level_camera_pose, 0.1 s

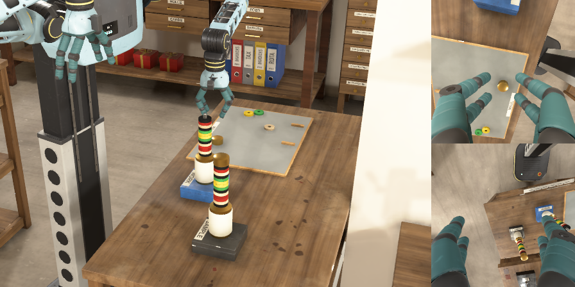R -287 501 1304, 0 100 0, 52 0 86, 112, tips 19 -66 131, 19 66 131, -19 66 131, -19 -66 131. L 1 794 1699, -1 100 -3, -99 0 16, 36, tips 18 26 131, 19 -26 131, -19 -26 131, -19 26 131. Base. Camera 953, 0 47 88, 100 -1 0
R428625576500600500552500586112t500500500i500500500m500500500r500500500 L500698675499600497401500516036t500500500i500500500m500500500r500500500 B500500500

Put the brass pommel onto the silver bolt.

L502710686500600499401500516036m500499500r500501500
